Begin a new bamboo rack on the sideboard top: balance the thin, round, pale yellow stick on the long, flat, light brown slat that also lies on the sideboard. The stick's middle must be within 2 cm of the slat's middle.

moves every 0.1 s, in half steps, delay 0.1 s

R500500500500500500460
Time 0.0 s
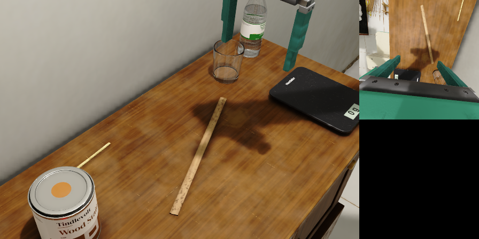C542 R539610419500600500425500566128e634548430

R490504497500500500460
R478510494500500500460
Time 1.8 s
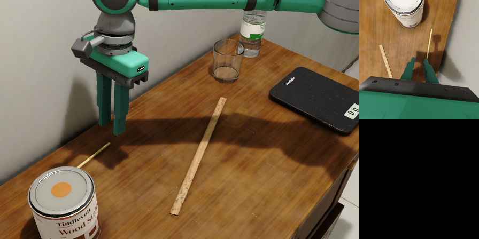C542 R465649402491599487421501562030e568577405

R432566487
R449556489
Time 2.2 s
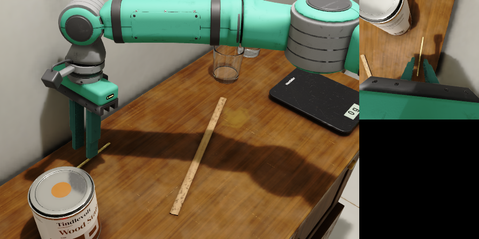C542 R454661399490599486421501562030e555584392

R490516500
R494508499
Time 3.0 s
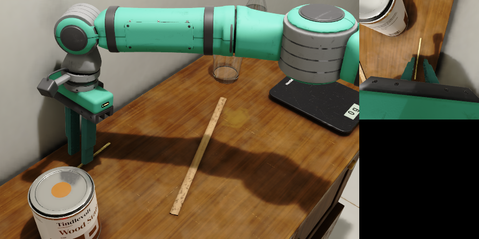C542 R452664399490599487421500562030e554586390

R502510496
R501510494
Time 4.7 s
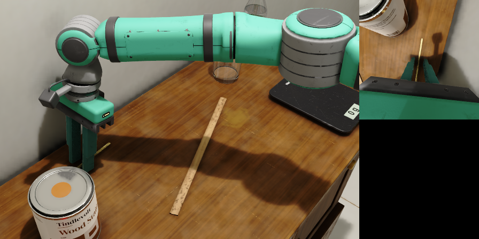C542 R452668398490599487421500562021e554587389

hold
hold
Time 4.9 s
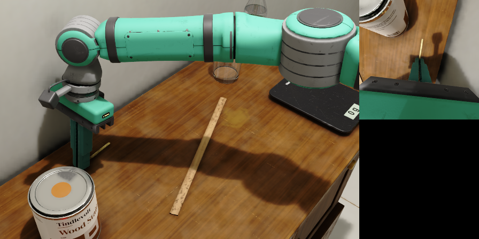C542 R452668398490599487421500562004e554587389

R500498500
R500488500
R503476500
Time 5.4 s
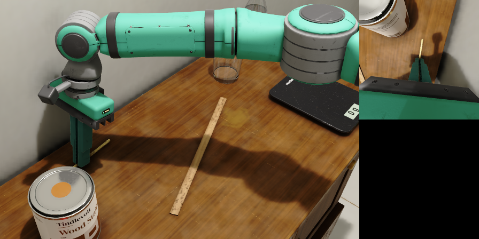C542 R453664398489599487423500563004e556585393

R547458512498524501500
R558470513499534498500e575478576
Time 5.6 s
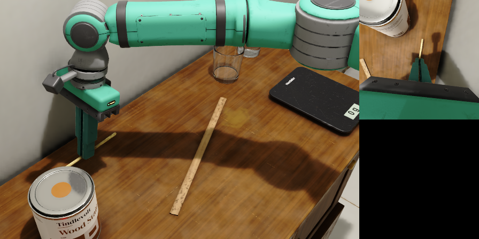C542 R458659399487598488428499570004e564583401

R564480514499538498500e573480567
R563488512499536498500e568486558
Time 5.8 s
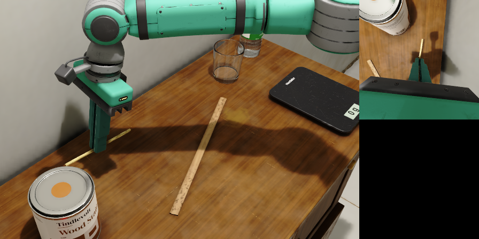C542 R465657401486599490439499579004e572580409

R558494513497536500500e563492548
R555496513497538500500
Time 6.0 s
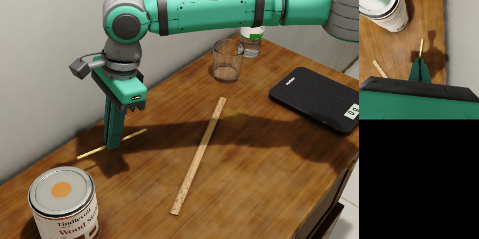C542 R473656403484598492454499589004e579579414

R555496513499538498500
R553498512499536498500
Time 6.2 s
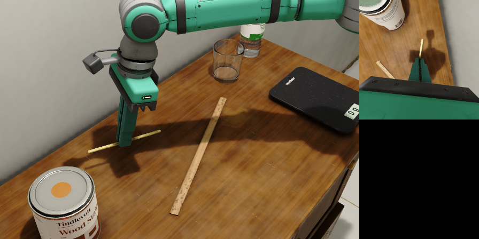C542 R478656404483598494464500593004e586579418

R553500512499536498500
R554502514499538498500e551488526
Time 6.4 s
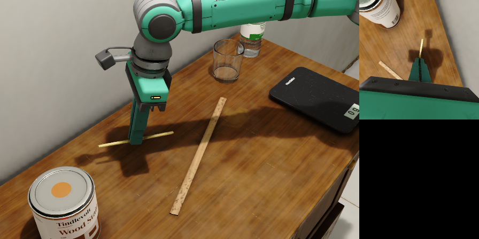C542 R483656405483598496477500597004e591578422

R555502513500538500500
R557502514500536500500
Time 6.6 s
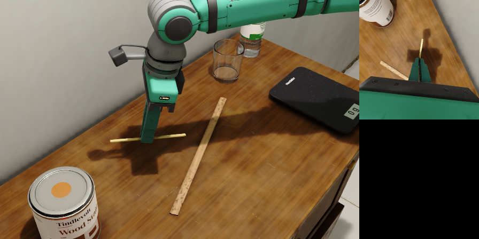C542 R489656407482598499492500600004e597577424

R559502514499536498500
R562504515499538498500
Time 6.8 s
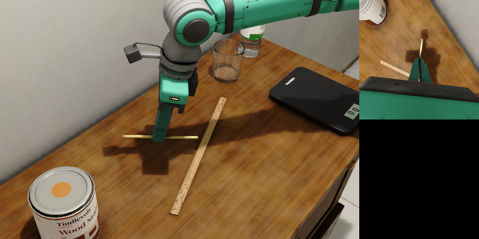C542 R496656408482598501505500600004e603577427

R568508516499538498500e555492518
R571514516499534498500
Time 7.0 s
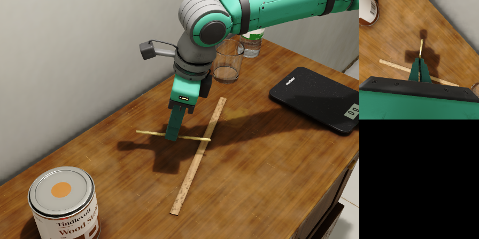C542 R503657410482598503520500598004e609576429

R562520515499524498500
R550526509499514498500
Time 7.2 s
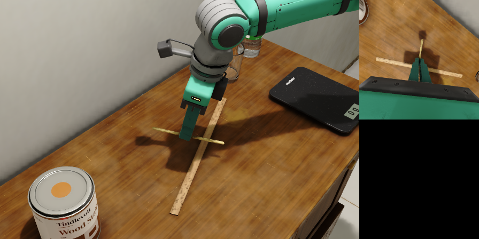C542 R511660412483598505531501595004e616577431

R532524505502506499500
R518520504502502499500
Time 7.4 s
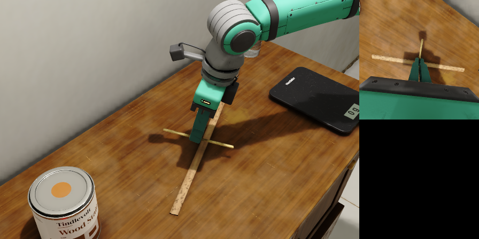C542 R514662412483598506532500595004e619578431

R507512502
R501506502
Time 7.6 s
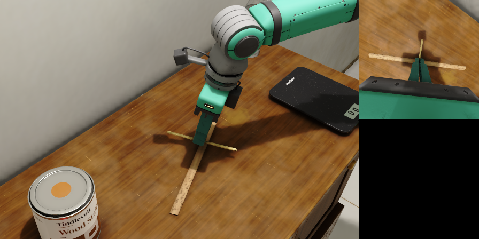C542 R515663412484598506532500595004e619579431

R502500503
hold
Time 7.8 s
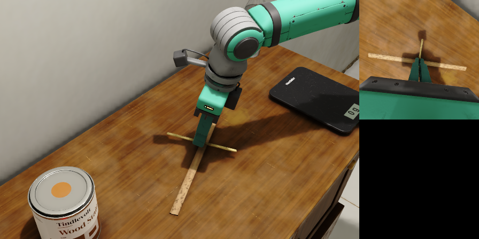C542 R515664412484599506532500595004e619579431

hold
hold
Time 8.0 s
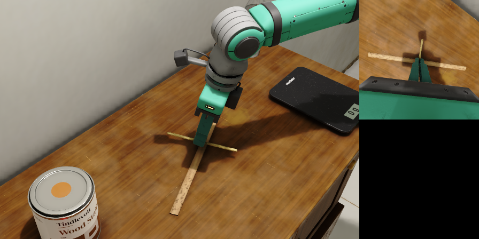C542 R515663412484599506532500595004e620579431

hold
hold
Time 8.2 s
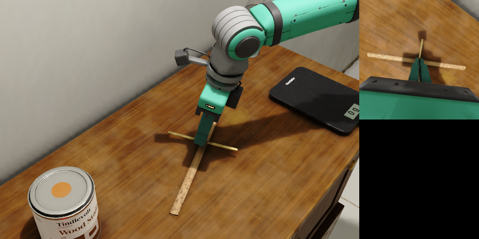C542 R515663413484599506532500595004e620579432

hold
R494500492
hold
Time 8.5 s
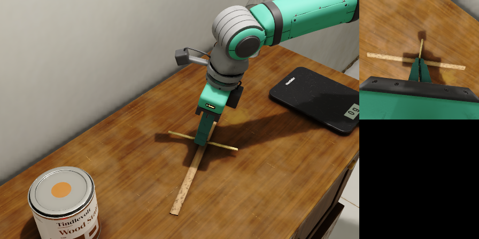C542 R515663413484599506532500595004e619579431

R496500495
hold
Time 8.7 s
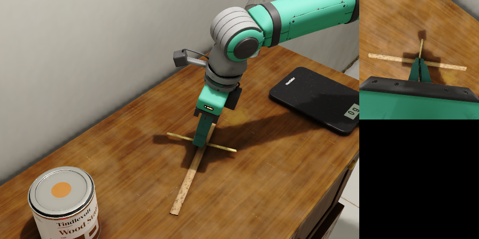C542 R515663412484599506532500595004e619579431

hold
R501504502
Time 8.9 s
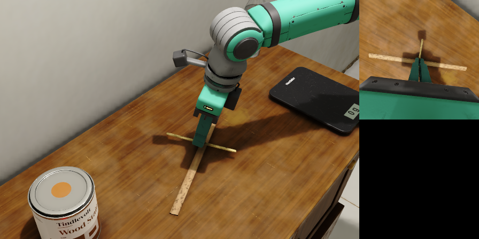C542 R514663412484599506532500595004e619579431

R504510502
R506514501e506502501
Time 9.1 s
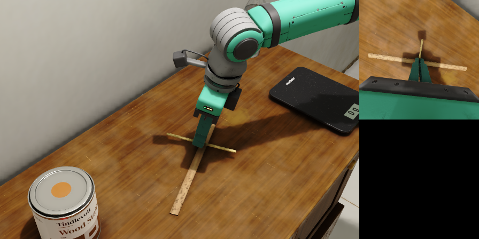C542 R515665412484599506532500595004e619580431

R507512502e506500501
R504510502e506502501
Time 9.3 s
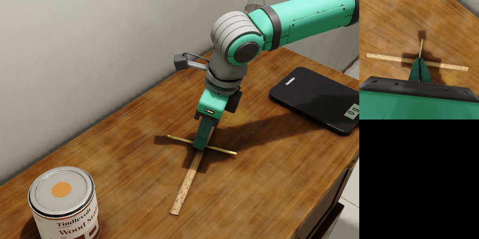C542 R515666412484598506532500595004e619580431

R501508502
R500504500
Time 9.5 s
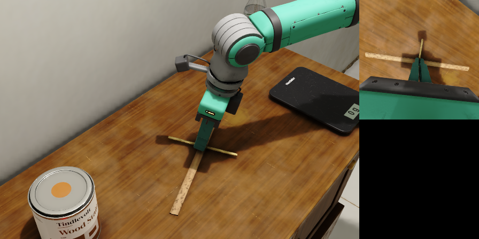C542 R515667412484599506532500595004e620580431

R500502500
hold
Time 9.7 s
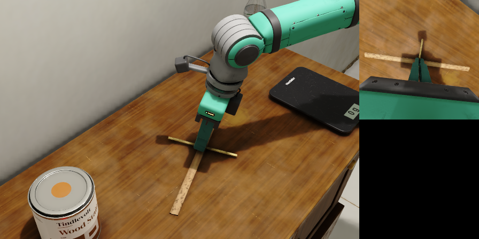C542 R515667412484599506532500595004e620581431

hold
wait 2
R500500500
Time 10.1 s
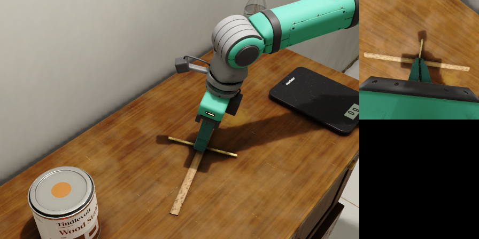C542 R515667412484599506532500595004e620581431

R502500503
hold
hold
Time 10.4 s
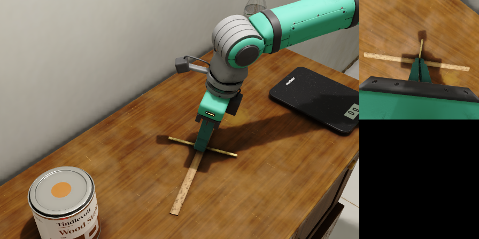C542 R516667413484599506532500595004e620581431

R500500500
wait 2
R500498500500500500526
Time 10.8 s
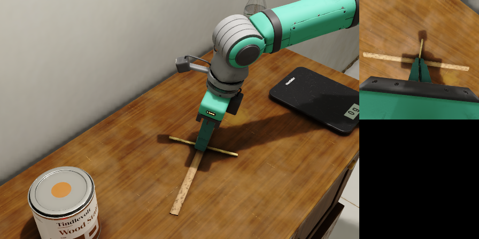C542 R516667413484599506532500595004e620581431

hold
hold
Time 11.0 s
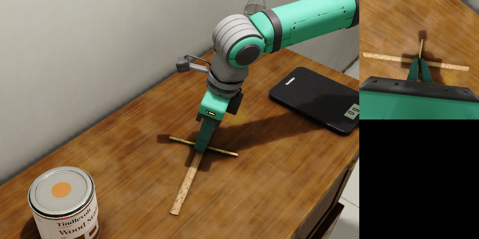C542 R516667413484599506532500595030e620581431

hold
R502496499
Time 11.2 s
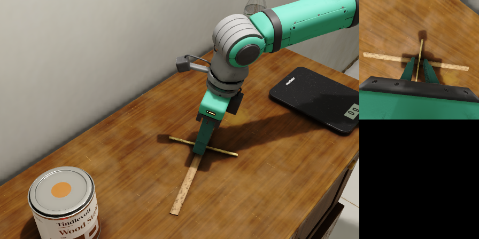C542 R516667413484599506532500595030e620581431

R502488499
R500474500
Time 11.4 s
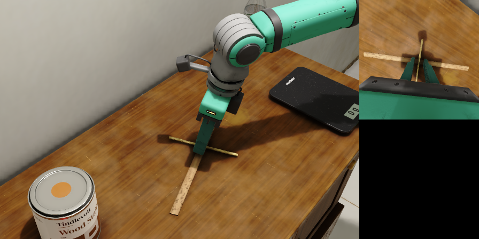C542 R516666413484598506532500595030e620580432

R500460500
R503446498
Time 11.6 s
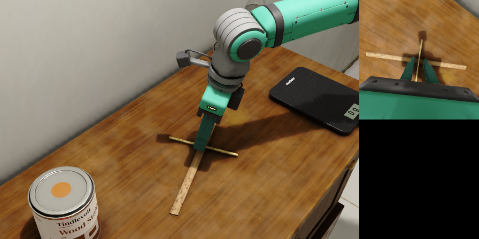C542 R516662413484598506532500595030e621578432

R503432498e507456502
R506430498e508454501
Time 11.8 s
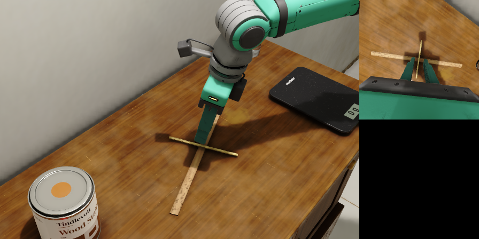C542 R517655413484598506532500595030e622573432

R506440498e508464501
R506456498e506476501
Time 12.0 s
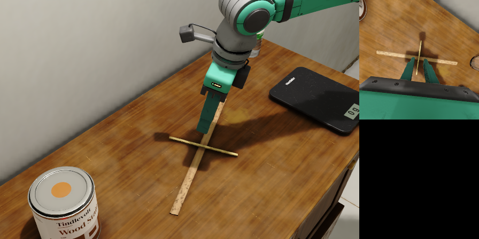C542 R517648412484598506532500595030e623569432

R503470498e504482499
R502484499
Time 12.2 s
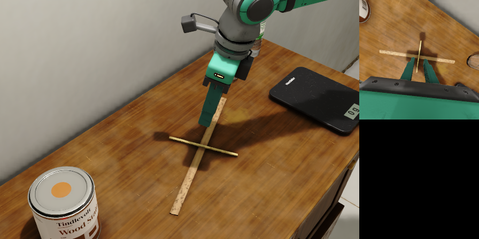C542 R518644412484598506532500595030e623567432

hold
hold
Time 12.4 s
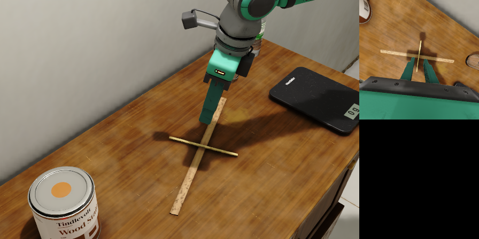C542 R518644412484598506532500595030e623567432

hold
hold
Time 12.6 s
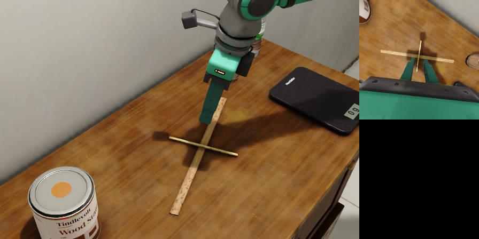C542 R518644412484599506532500595030e623567432

hold
hold
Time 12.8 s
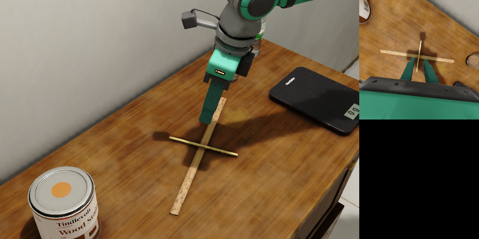C542 R518644412484599506532500595030e623567432

hold
hold
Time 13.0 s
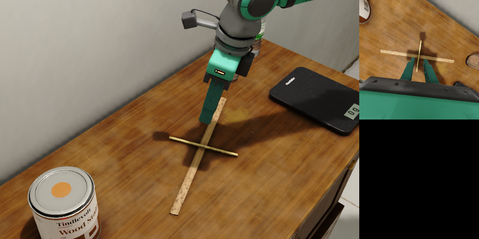C542 R518644412484599506532500595030e623567432

hold
hold
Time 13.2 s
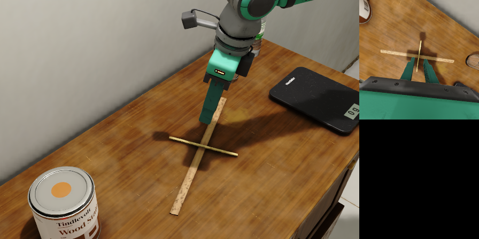C542 R518644412484599506532500595030e623567432

done
